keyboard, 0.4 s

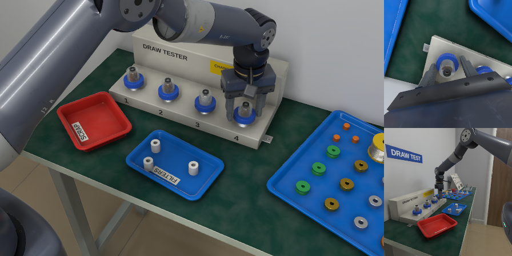R 124 659 701, 1 100 1, -98 1 -21, 59. Base. Camera 722, 0 71 70, 100 0 0

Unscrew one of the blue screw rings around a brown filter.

> e51 j1
